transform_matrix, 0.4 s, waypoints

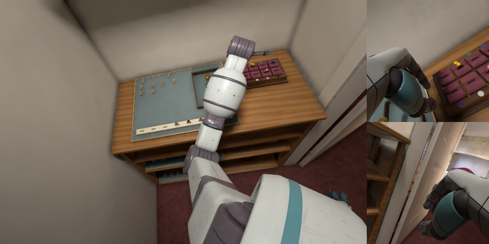R 428 -70 623, 56 13 -82, 83 -17 53, 30, tips 21 33 154, 30 83 155, 6 83 154. L 752 495 917, 6 2 -100, -83 -55 -6, 11, tips 22 -36 153, 23 -80 155, 9 -53 91. Base. Camera 61 249 1604, 38 40 -83, 51 -84 -18
right matrix: 0.072 0.828 0.555 0.428 0.977 -0.171 0.128 -0.070 0.201 0.533 -0.822 0.623; gripper: 0.030; thumb: 0.021 0.033 0.154; index: 0.030 0.083 0.155; middle: 0.006 0.083 0.154
left matrix: 0.553 -0.831 0.057 0.752 -0.833 -0.553 0.019 0.495 0.016 -0.057 -0.998 0.917; gripper: 0.011; thumb: 0.022 -0.036 0.153; index: 0.023 -0.080 0.155; middle: 0.009 -0.053 0.091
base: 0.000 0.000 0.000

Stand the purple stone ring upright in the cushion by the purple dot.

right matrix: 0.073 0.828 0.556 0.428 0.977 -0.171 0.126 -0.070 0.200 0.534 -0.822 0.623
left matrix: 0.567 -0.822 0.062 0.616 -0.824 -0.566 0.031 0.550 0.010 -0.069 -0.998 0.919; middle: 0.009 -0.054 0.092
